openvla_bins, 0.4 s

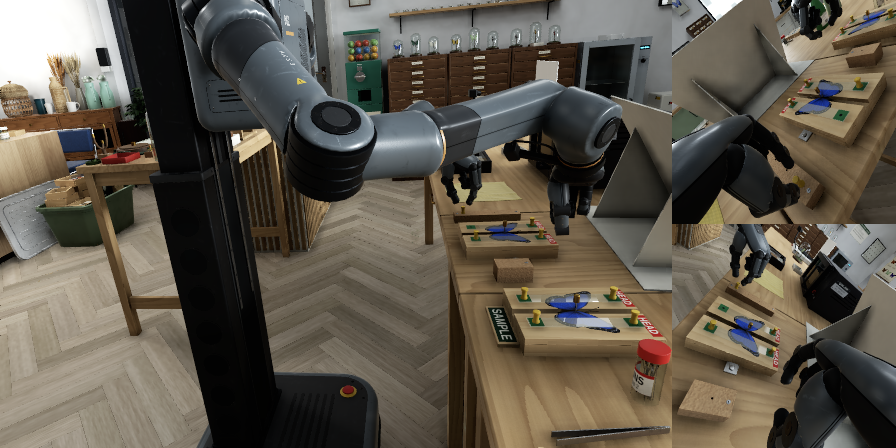R 379 8 747, 9 93 34, 46 -35 82, 16, tips 17 24 108, 26 69 109, 6 43 74, -13 40 66. L 305 -62 1059, 14 95 29, -84 -5 55, 8, tips 17 -29 123, 25 -63 125, 6 -44 74, -13 -40 66. Base. Camera 395, -8 -93 -35

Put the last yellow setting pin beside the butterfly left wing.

128 128 128 128 128 128 44 128 128 128 128 128 128 128 128 128 128 128 128 130 137 131 128 128 128 21 128 128 128 128 128 128 128 128 128 128 128 128 128 128 128
